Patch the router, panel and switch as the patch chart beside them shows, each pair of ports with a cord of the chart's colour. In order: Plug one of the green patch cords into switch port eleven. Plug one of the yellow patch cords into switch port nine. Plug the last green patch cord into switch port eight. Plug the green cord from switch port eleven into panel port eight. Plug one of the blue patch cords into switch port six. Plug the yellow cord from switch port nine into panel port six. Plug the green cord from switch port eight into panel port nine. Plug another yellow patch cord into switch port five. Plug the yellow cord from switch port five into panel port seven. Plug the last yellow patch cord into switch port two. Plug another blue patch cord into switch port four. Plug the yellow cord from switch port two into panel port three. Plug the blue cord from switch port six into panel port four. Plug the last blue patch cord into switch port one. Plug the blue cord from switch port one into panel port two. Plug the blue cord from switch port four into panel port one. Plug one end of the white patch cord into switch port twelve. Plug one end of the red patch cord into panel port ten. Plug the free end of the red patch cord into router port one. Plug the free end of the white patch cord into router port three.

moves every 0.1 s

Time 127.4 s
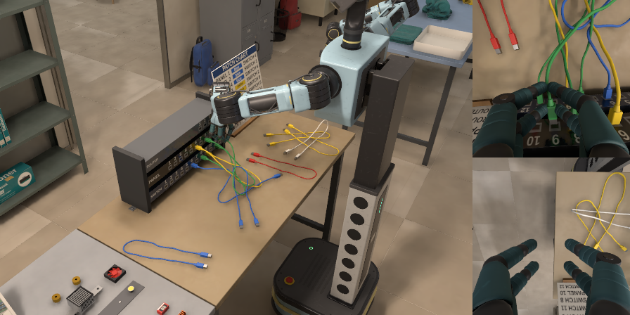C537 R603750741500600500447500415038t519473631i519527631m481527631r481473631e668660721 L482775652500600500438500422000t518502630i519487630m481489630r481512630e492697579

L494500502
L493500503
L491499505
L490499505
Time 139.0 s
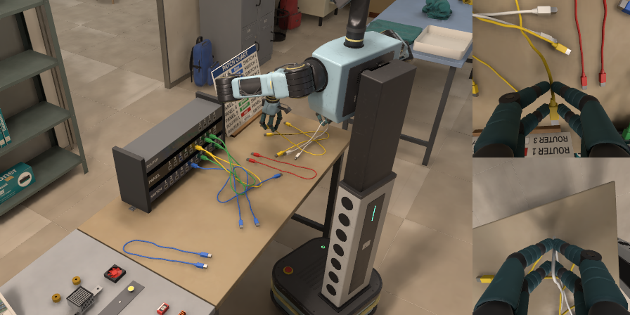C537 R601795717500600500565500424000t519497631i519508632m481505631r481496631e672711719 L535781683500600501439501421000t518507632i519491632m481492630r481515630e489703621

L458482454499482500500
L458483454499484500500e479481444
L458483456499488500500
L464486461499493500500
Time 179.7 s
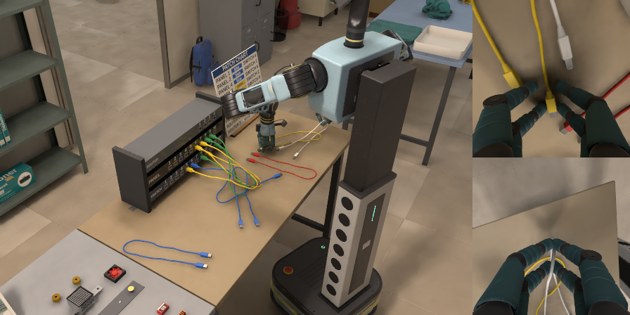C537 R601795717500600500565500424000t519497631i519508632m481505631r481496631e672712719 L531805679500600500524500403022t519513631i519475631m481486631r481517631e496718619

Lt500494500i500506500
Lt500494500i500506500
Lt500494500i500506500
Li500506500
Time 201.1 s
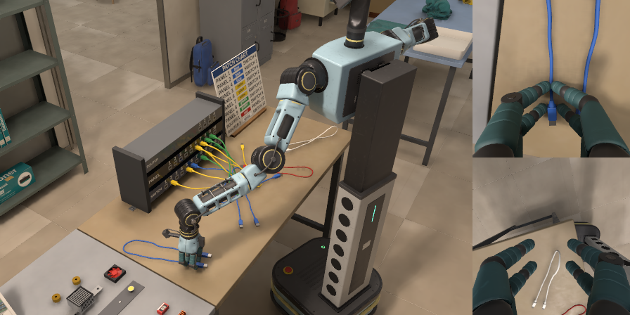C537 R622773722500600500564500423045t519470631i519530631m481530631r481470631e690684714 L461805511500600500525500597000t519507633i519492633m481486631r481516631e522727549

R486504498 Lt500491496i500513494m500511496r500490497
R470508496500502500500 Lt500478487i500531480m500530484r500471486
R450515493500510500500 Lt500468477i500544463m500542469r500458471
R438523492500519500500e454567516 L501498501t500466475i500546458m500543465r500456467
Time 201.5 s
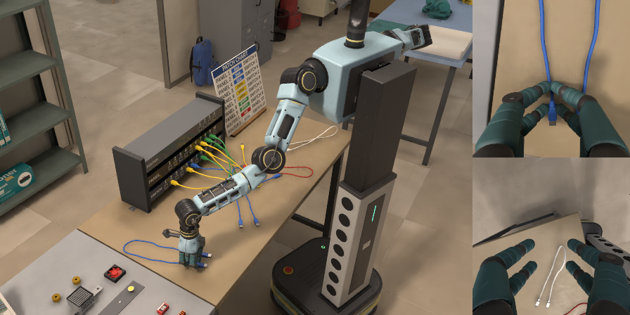C537 R613775720500600500562499421045t519470631i519530631m481530631r481470631e685695716 L461805511500600500525500597000t519505632i519492633m481490630r481514631e523727549

R443540492501525500500 L501487506t500467475r500457466
R458554493501526500500 L501474513500503500500
R478556495501518501500 L503465530500517500500
R493547495 L506463545500533500500
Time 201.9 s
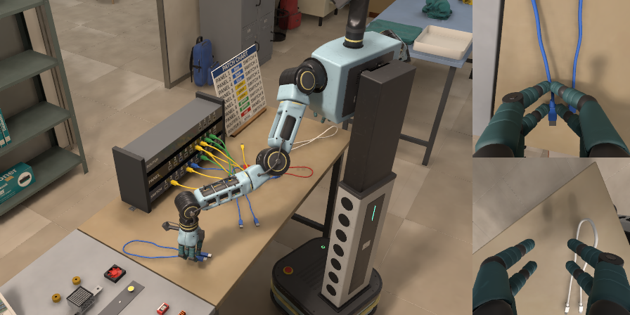C537 R597791718501600499538499407045t519470631i519530631m481530631r481470631e670715718 L461799515500600500530500595000t518505632i519492633m481490630r481513631e528729548

R503530492501503501500 L508470554501550500500
R508517485 L507478556501560500500
R510508477 L506485554501566499500e517493488
R511506471 L506488553501567499500e512489486
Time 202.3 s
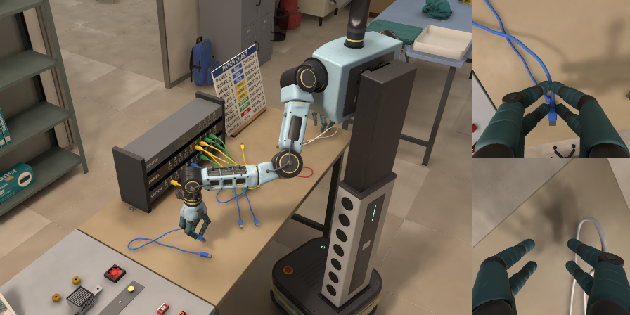C537 R598799714500600500535500406045t519470631i519530631m481530631r481470631e669718716 L462790533499600499582501558000t518505632i519493633m481490630r481513631e538730546

R512505469 L506490553501568499500
R512505470 L506490553501568499500
R511505474 L506490554501568499500
R509502479 L506489553501568499500
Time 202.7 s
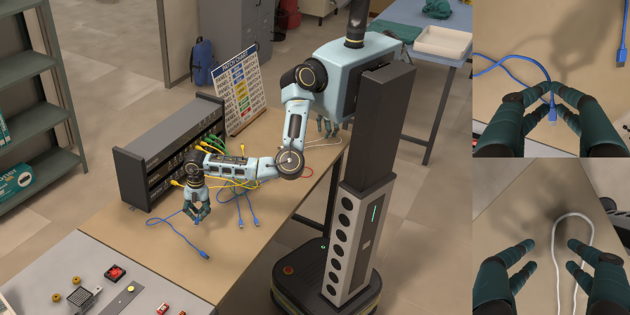C537 R602801703500600500535500406045t519470631i519530631m481530631r481470631e672719714 L464786551500600499598500481000t519505632i519493633m481490630r481513631e539725541

R506489488 L506489553501568499500
R504474497 L506489553501568499500
R509457510500503500500 L506490553501568499500
R517448521499506500500 L506490553501568499500
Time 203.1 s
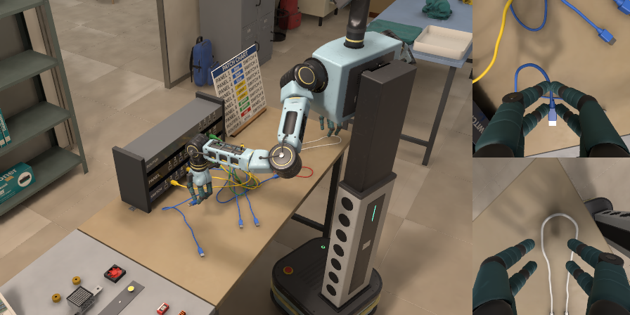C537 R604794701500600501534501406045t519470631i519530631m481530631r481470631e675715714 L465783570500600499554499416000t519505632i519493633m481490630r481513631e534720538

R529448533499509500500 L506489553501568500500
R538453542499511500500 L505489554501568500500
R544458546500512500500 L502492558501565500500
R546459546500513500500 L498498562501559499500
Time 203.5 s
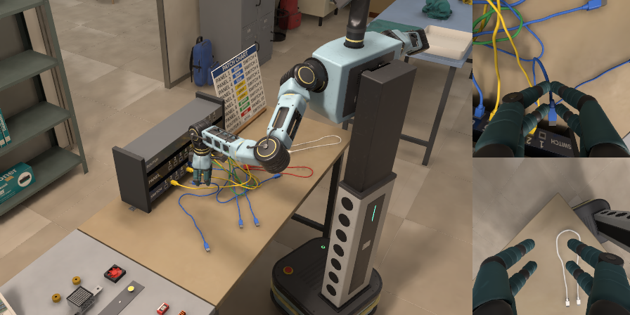C537 R615777714500600500523500403045t519470631i519530631m481530631r481470631e686694715 L467780589499600499477499403000t519505632i519493632m481490630r481513631e522714538

R548458542500512500500 L485514559501541499500
R550457538500512500500 L473529550501522500500
R552456532500511500500e516431464 L470535535501508500500
R551457527500509499500 L474531523
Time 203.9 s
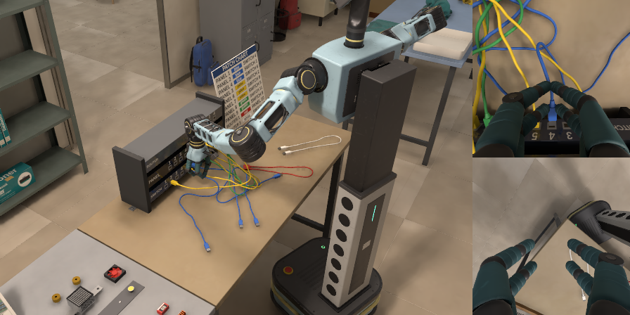C537 R632763728500600500509500400045t519470631i519530631m481530631r481470631e694668707 L460787607501600499444500417000t519505632i519493632m481490630r481513631e505712549

R544464520 L485520512501501501500
R534473514500502500500
R521484508
hold
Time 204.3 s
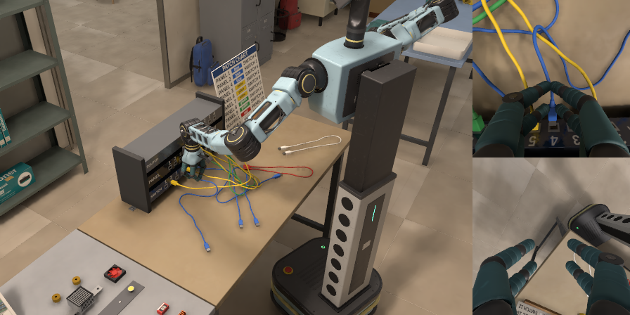C537 R644752734499600500504500400045t519470631i519530631m481530631r481470631e696655696 L456793610500600500443500418000t519505632i519493632m481490630r481513631e502715554

hold
hold
hold
hold
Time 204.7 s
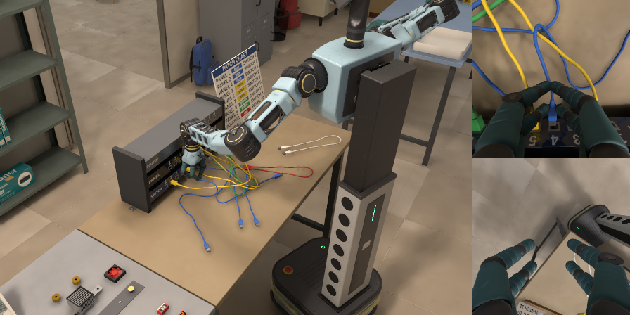C537 R645752734500600500504500400045t519470631i519530631m481530631r481470631e696655696 L456793610500600500443500418000t519505632i519493632m481490630r481513631e502715554

hold
hold
R501500499 L501500498
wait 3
L499499500500499500500
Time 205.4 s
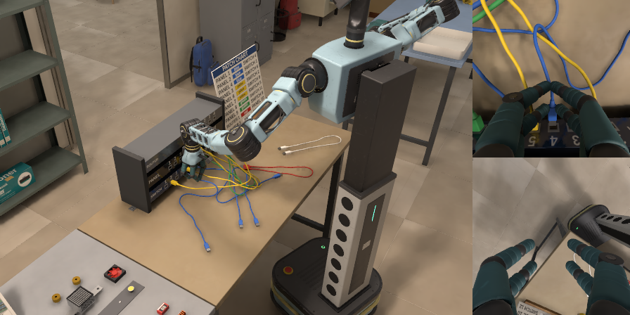C537 R645752734500600500504500400045t519470631i519530631m481530631r481470631e696655696 L456793610500600500443500418000t519505632i519493632m481490630r481513631e502715554

L498500501500498500500
L495500502
L494500503
L491499505
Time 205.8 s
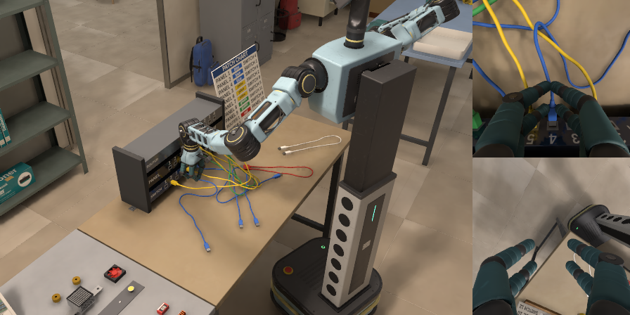C537 R645752734500600500504500400045t519470631i519530631m481530631r481470631e696655696 L455793611500600500444500417000t519505632i519493632m481490630r481513631e502715555

L491498506
L489498507
L489498507
L490499506
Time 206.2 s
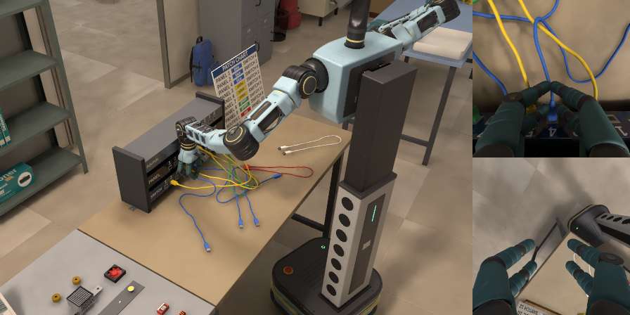C537 R646752734500600500504500400045t519470631i519530631m481530631r481470631e696655696 L452792612501600500444500417000t519505632i519493632m481490630r481513631e500717558

R499500500 L493500503
L496500501
L498500500
L499500500
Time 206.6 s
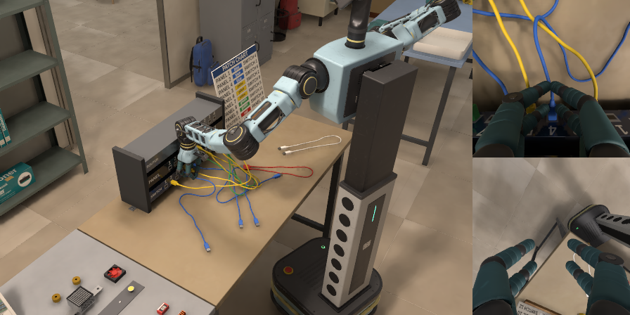C537 R646752734500600500504500400045t519470631i519530631m481530631r481470631e696655696 L452792613501600500444500417000t519505632i519493632m481490630r481513631e500717559

hold
hold
hold
L499499500t500468476i500545459m500541466r500458467
L501497499t500479485i500534474m500531478r500467479
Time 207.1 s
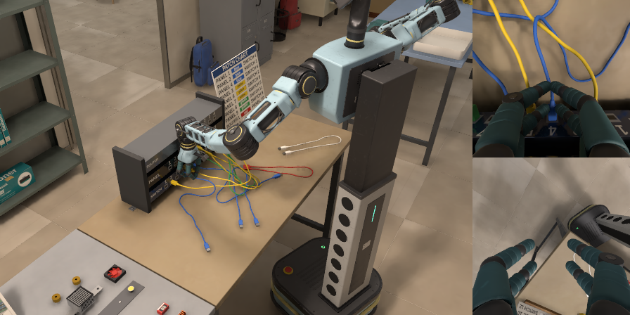C537 R645752734500600500504500400045t519470631i519530631m481530631r481470631e696655696 L452792613500600500444500417000t519505632i519493632m481490630r481513631e500717558

L507487497t500503496i500506493m500506495r500491495
L514474493t500520499i500483498m500485500r500511500
L530459488t500522500i500478499m500482500r500514500
L546452486500501500500r500517502e517473463
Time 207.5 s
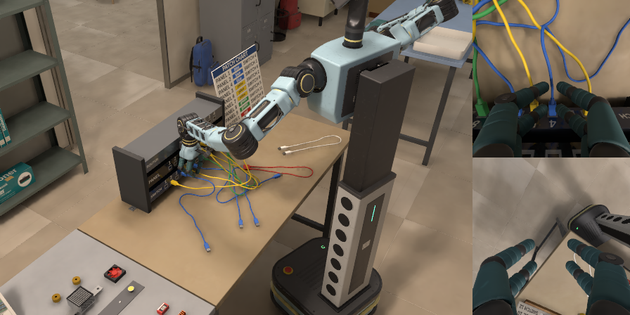C537 R645752734500600500504500400045t519470631i519530631m481530631r481470631e696655696 L455786611500600500444500417019t519520630i519484630m481483630r481518630e501711552

L556457499500506500500t500508500i500488501m500489501r500510501e518484472
L559466517500512499500m500496501r500504501e509491486
L556480539499520499500i500499500r500501500e486488506
L552490553499526499500t500499500e469487524
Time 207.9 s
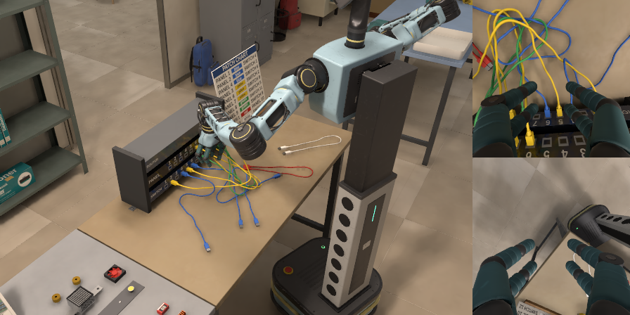C537 R646752734500600500504500400045t519470631i519530631m481530631r481470631e696655696 L475773615499600501435500424039t519528631i519473631m481472631r481528631e505706546

L547496558499528499500e470505537
L544498559500529499500e483531543
L545498561501530499500
L547498564501532499500
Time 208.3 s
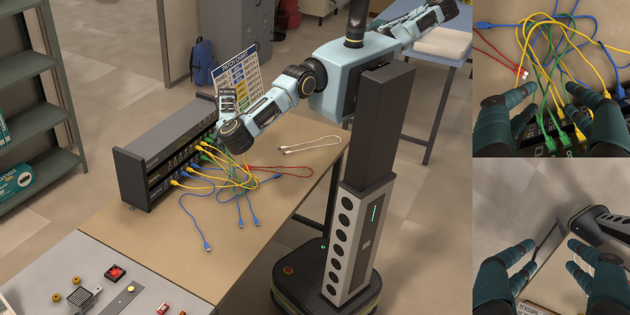C537 R645752734500600500504500400045t519470631i519530631m481530631r481470631e696655696 L490772636500600499413499450038t519527631i519473631m481472631r481527631e497713560

L545499567501532500500
L541503568501531500500
L529513568501524500500
L516526565501516500500
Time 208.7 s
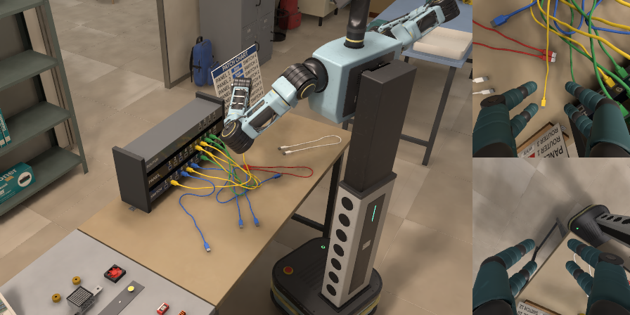C537 R645752734500600500504500400045t519470631i519530631m481530631r481470631e696655696 L503773656500600499402500481038t519527631i519473631m481472631r481527631e498728584

L505543552501508500500
L499557536501504500500
L497557518
L497548507
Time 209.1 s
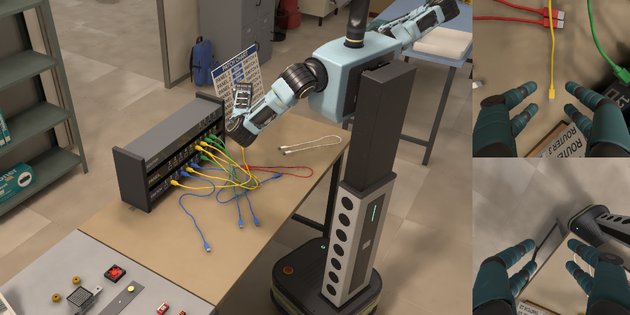C537 R645752734500600500504500400045t519470631i519530631m481530631r481470631e696655696 L505790675500600499400500493038t519527631i519473631m481472631r481527631e503733599

L498530500
L499515498
hold
hold
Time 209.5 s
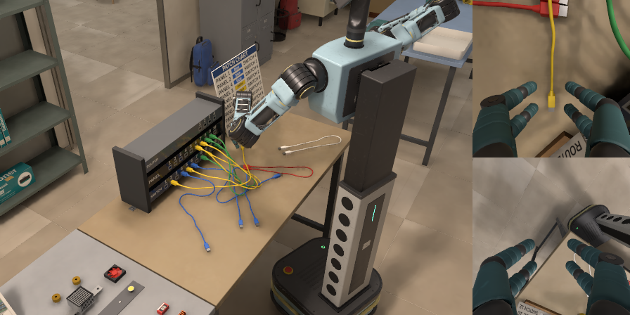C537 R645752734500600500504500400045t519470631i519530631m481530631r481470631e696655696 L505798675500600500400500492038t519527631i519473631m481472631r481527631e505734599

hold
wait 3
L499500499
hold
L499500499
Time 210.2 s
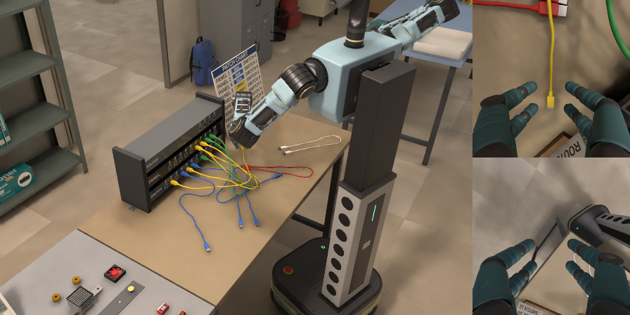C537 R645752734500600500504500400045t519470631i519530631m481530631r481470631e696655696 L505798675500600500400500492038t519527631i519473631m481472631r481527631e505734599

hold
hold
L500507499t500496500i500504500m500505499r500495500
L501515500m500505499
L501519500m500505499
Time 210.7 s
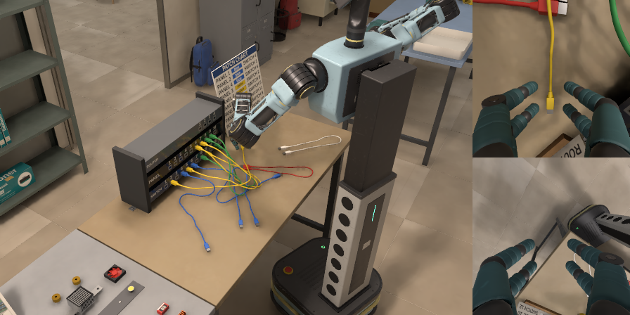C537 R645752734500600500504500400045t519470631i519530631m481530631r481470631e696655696 L505800676500600500400500492033t519524631i519475631m481475631r481525631e505735600

L500518499t500496500i500504500m500504500r500496500
L500512499t500496500i500504500m500504500r500496500
L500507499i500504500r500496500
Lt500496500i500504500m500504500r500496500
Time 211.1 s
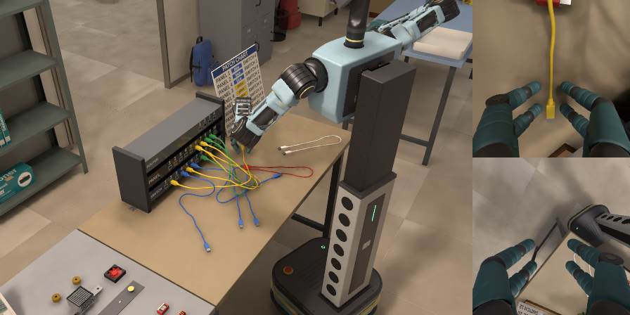C537 R645752734500600500504500400045t519470631i519530631m481530631r481470631e696655696 L505805676500600500400500492025t519520631i519479631m481479631r481520631e507735600

Lt500496500i500504500m500504500r500496500
Li500504500r500496500
L500500499t500496500i500504500m500504500r500496500
Lt500496500i500504500m500504500r500496500
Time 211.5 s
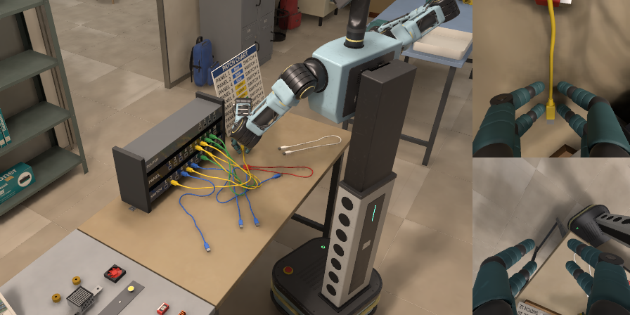C537 R645752734500600500504500400045t519470631i519530631m481530631r481470631e696655696 L505805676500600500400500492015t519515631i519484631m481484631r481515631e507735600

Li500504500r500496500
Lt500496500i500504500m500504500r500496500
Lt500496500i500504500m500499500r500501500
Li500504500
Lt500496501i500499501m500499500
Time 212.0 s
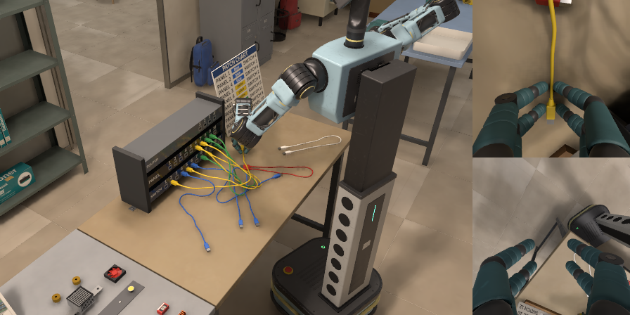C537 R645752734500600500504500400045t519470631i519530631m481530631r481470631e696655696 L505805676500600500400500492006t519510631i519488631m481485631r481514631e507735601

Lt500496500
Lt500496500
Lt500495500i500498500
Lt500495500
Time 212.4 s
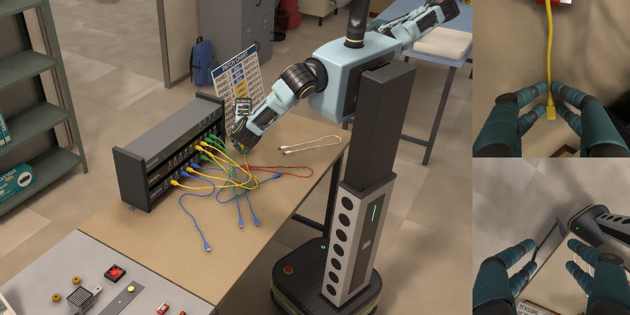C537 R645752734500600500504500400045t519470631i519530631m481530631r481470631e696655696 L505805676500600500400500492002t519506631i519487631m481484631r481515631e507735601

Lt500495500
Lt500494496i500512495m500511496r500489496
Lt500483489i500531484m500529485r500472485
Lt500474480i500543469m500541471r500459471
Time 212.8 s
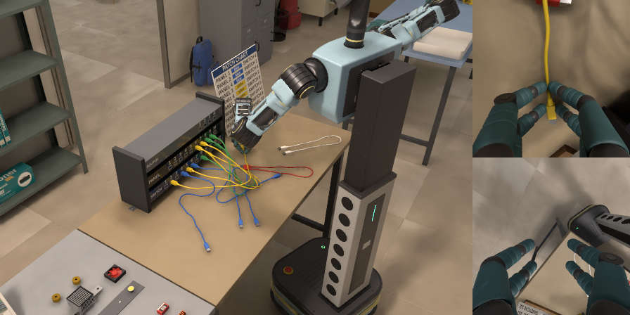C537 R645752734500600500504500400045t519470631i519530631m481530631r481470631e696655696 L505806676500600500400500492000t519503631i519487631m481487630r481512630e507735601

Lt500470477i500544464m500542467r500458467
Li500544465m500541468
Lt500471478
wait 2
L500492498
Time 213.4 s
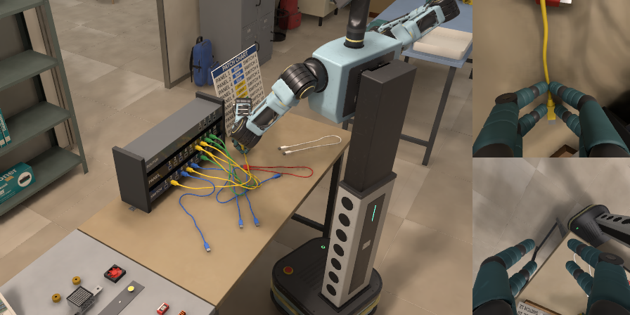C537 R645752734500600500504500400045t519470631i519530631m481530631r481470631e696655696 L505806676500600500400500492000t519503631i519488631m481488630r481511630e507735601

L500479498
L501461497
L502444495
L503434486
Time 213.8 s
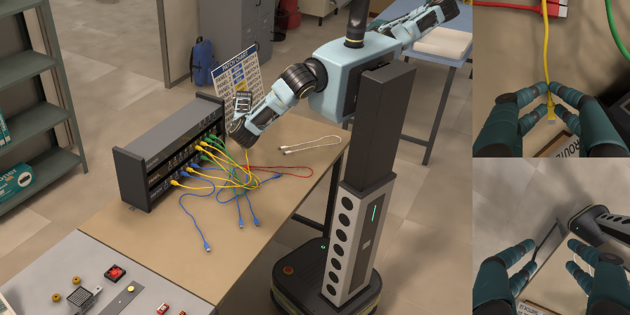C537 R645752734500600500504500400045t519470631i519530631m481530631r481470631e696655696 L505794675500600500400500492000t519503631i519488631m481488630r481511630e504734598

L504433474
L501443458499495499500e487488465
L492457444499486499500
L481473435499477499500
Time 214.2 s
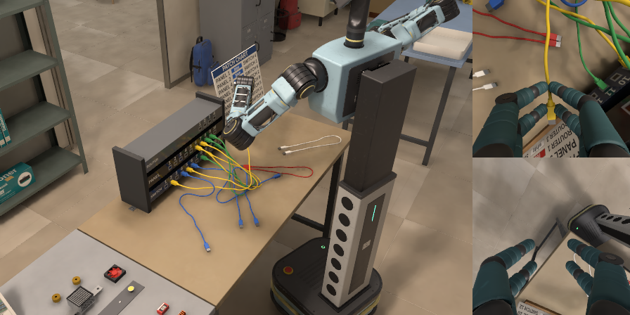C537 R645752734500600500504500400045t519470631i519530631m481530631r481470631e696655696 L505774663500600501401500486000t519503631i519488631m481488630r481511630e499729587

L470484432499471500500
L463492431499468500500
L460495432499467500500e497452434
L459496433499466500500e500442439
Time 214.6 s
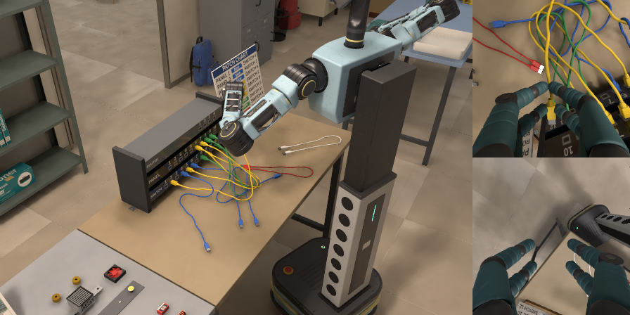C537 R645752734500600500504500400045t519470631i519530631m481530631r481470631e696655696 L494770640500600501412500452000t519503631i519488631m481488630r481511630e497716563

L460496436500467500500e513457447
L456495440500471500500e525481457
L451496443499476500500
L443499452499483501500
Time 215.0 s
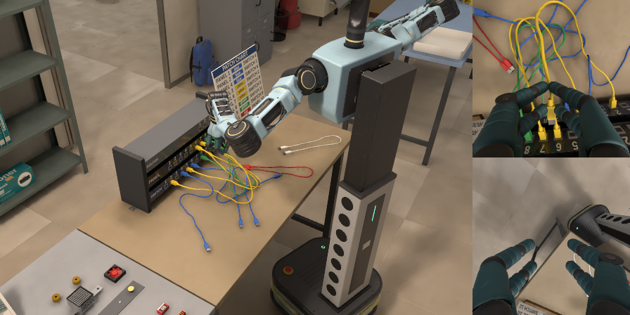C537 R645752734500600500504500400045t519470631i519530631m481530631r481470631e696655696 L481769621501600502432502426000t519503631i519488631m481488630r481511630e504707547

L437506467
L441513482499496501500
L453520492
L471519496
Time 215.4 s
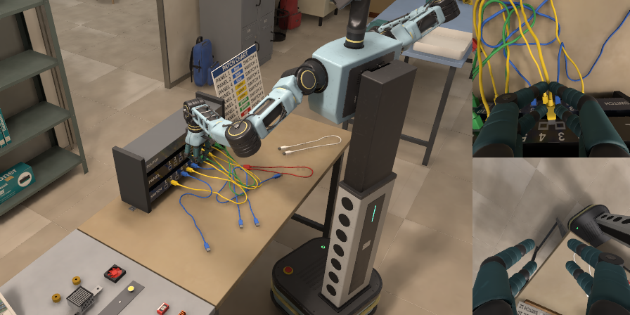C537 R645752734500600500504500400045t519470631i519530631m481530631r481470631e696655696 L459772610501600501442501419000t519503631i519488631m481488630r481511630e502705548

L486512497499500501500
hold
hold
hold
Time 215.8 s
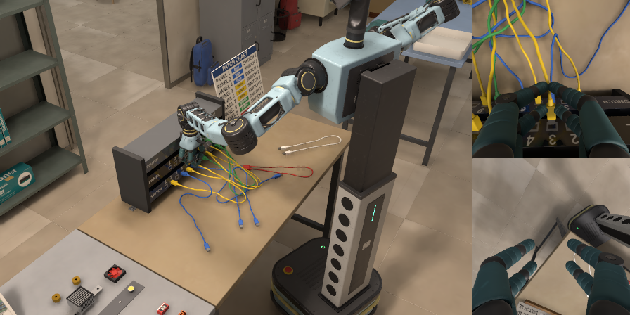C537 R645752734500600500504500400045t519470631i519530631m481530631r481470631e696655696 L455775610500600500442500419000t519503631i519488631m481488630r481511630e500705550

L501500500
hold
hold
L502500500
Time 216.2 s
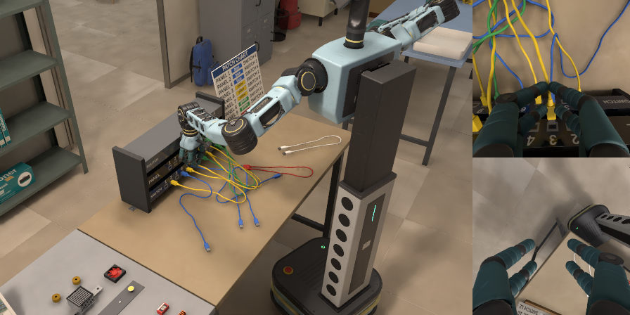C537 R645752734500600500504500400045t519470631i519530631m481530631r481470631e696655696 L455775610500600500442500419000t519503631i519488631m481488630r481511630e500705550

hold
hold
L501499500
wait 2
L499500499500501500500
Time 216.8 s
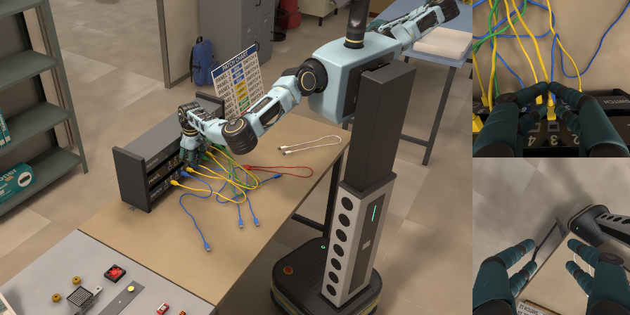C537 R645752734500600500504500400045t519470631i519530631m481530631r481470631e696655696 L455775610500600500442500419000t519503631i519488631m481488630r481511630e500705550

L498500499500502500500
L497499499
L497499500
L495499502
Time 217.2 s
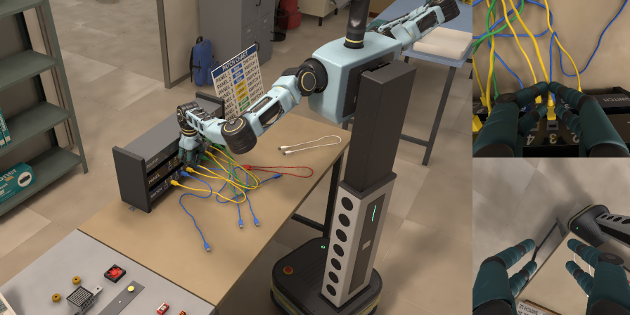C537 R645752734500600500504500400045t519470631i519530631m481530631r481470631e696655696 L454775610500600500440500420000t519503631i519488631m481488630r481511630e499705550

L494499503
L492499505
L491499506
L490499507
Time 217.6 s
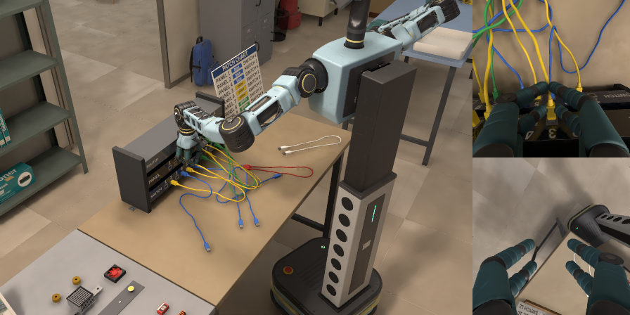C537 R645752734500600500504500400045t519470631i519530631m481530631r481470631e696655696 L452775611500600500440500420000t519503631i519488631m481488630r481511630e497705552

L489499507
L490499506
L491500505
L494501503
